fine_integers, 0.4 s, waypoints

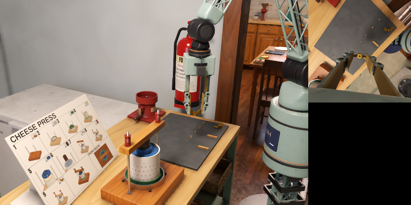R 576 94 1058, 0 -2 -100, -100 8 0, 50. Base. Camera 938 1283 1582, -14 -92 -38, -99 15 1
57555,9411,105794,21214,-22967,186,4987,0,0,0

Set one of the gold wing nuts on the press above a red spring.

64352,20309,112519,25380,-18505,6,4017,-1,7,0
